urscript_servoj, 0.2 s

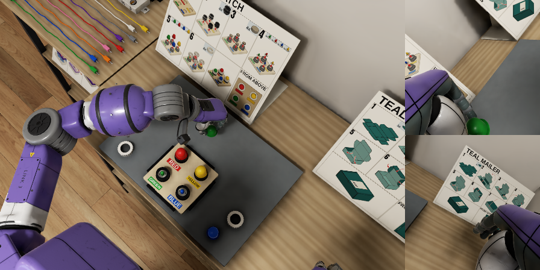R joints 144 52 -72 112 -97 98 -122, 500 -180 269, 0 0 -100, 100 0 0, 96, tips 15 -12 123, 21 106 124, 4 106 125, -13 107 122. L joints 117 52 -72 89 73 -69 21, 638 235 100, 1 0 -100, -96 28 -1, 13, tips 15 -26 124, 15 -63 126, 7 -44 68, -10 -41 61. Torso joints 327. Base. Camera 350 -79 987, 26 33 -91, 77 -63 0
servoj([2.5210, 0.9120, -1.2626, 1.9605, -1.6929, 1.7152, -2.1276]) # right
rq_move(0) # right
set_thumb([0.015, -0.012, 0.123]) # right
set_index([0.021, 0.106, 0.124]) # right
set_middle([0.004, 0.106, 0.125]) # right
set_ring([-0.013, 0.107, 0.122]) # right
servoj([2.0470, 0.9062, -1.2535, 1.5597, 1.2714, -1.1966, 0.3720]) # left
rq_move(220) # left
set_thumb([0.015, -0.026, 0.124]) # left
set_index([0.015, -0.063, 0.126]) # left
set_middle([0.007, -0.044, 0.068]) # left
set_ring([-0.010, -0.041, 0.061]) # left
set_torso([0.327])
set_base([0.000, 0.000, 0.0000])

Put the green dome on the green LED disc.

servoj([2.0471, 1.0362, -1.2115, 1.7881, 1.3186, -1.2587, 0.4215]) # left
rq_move(255) # left
set_thumb([0.016, -0.033, 0.123]) # left
set_index([0.017, -0.055, 0.124]) # left
set_middle([0.007, -0.044, 0.066]) # left
set_ring([-0.010, -0.042, 0.058]) # left
